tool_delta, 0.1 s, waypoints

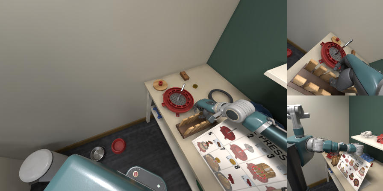R 306 567 298, 0 100 0, -38 0 93, 13, tips 15 27 124, 15 67 125, 6 44 74, -10 40 66, -22 39 59. Base. Camera 693, 0 80 60, 100 0 0

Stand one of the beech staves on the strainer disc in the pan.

R500500516500500501493t500504500i500494500m500500500r500500500l500500500 B500500500
